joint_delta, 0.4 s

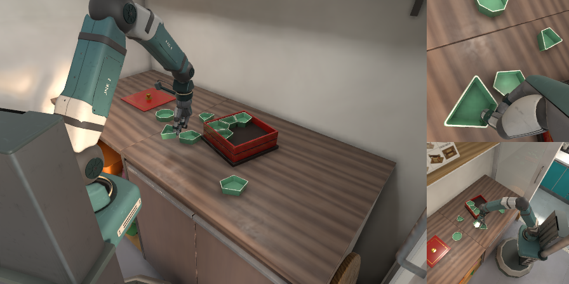R joints 11 28 106 46 -5, 496 -70 88, -59 6 -80, 80 -8 -60, 0, tips 33 51 119, 20 50 123, 5 40 64. Torso joints 543. Base. Camera -333 -409 640, 81 20 -56, 25 -97 1

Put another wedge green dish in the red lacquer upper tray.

R585504397608807500t493510495i500493497m500500500
